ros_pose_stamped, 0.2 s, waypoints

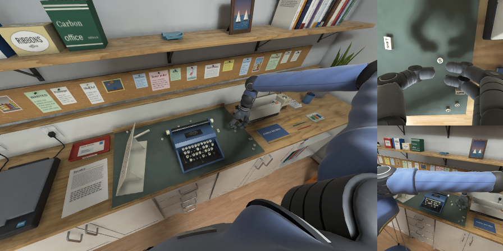R 659 -616 70, 0 1 -100, -10 -99 -1, 19, tips 0 -21 159, 15 20 160, -15 20 160. Base. Head -20 45. Camera 132 -37 795, 66 -24 -71, -34 -94 0
pose: {position: {x: 0.6590, y: -0.6158, z: 0.0698}, orientation: {x: -0.999, y: 0.052, z: 0.002, w: 0.003}}
gripper: {position: 0.0189}
thumb: {thumb_x: 0.0000, thumb_y: -0.0214, thumb_z: 0.1589}
index: {index_x: 0.0152, index_y: 0.0202, index_z: 0.1600}
middle: {middle_x: -0.0152, middle_y: 0.0197, middle_z: 0.1598}
base: {forward: 0.0000, left: 0.0000, turn_left: 0.000}
head: {pan: -0.348, tilt: 0.785}

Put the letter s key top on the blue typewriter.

pose: {position: {x: 0.6613, y: -0.6158, z: 0.0422}, orientation: {x: -0.998, y: 0.057, z: 0.001, w: 0.004}}
gripper: {position: 0.0201}
thumb: {thumb_x: 0.0000, thumb_y: -0.0222, thumb_z: 0.1589}
index: {index_x: 0.0152, index_y: 0.0207, index_z: 0.1601}
middle: {middle_x: -0.0152, middle_y: 0.0198, middle_z: 0.1597}
head: {pan: -0.332, tilt: 0.781}
